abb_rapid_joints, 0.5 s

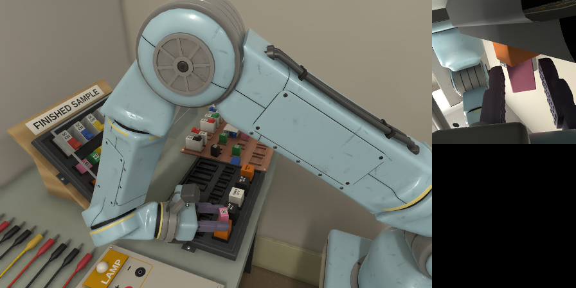R joints -14 52 -1 107 -56 114 -45, 384 11 919, -82 -51 -28, 53 -85 0, 32. Torso joints 533. Base. Camera 265 350 1351, 30 -77 -57, -93 -37 1
MoveAbsJ [-13.5,52.3,-1.0,107.4,-55.6,113.8,-44.6], vmax, fine, tool0;
g_MoveTo 31.7;
Set_torso [532.8];
Set_base [0.0,0.0,0.0];

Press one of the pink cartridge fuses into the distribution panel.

MoveAbsJ [-7.7,36.9,3.7,118.3,-40.9,81.6,-30.2], vmax, fine, tool0;
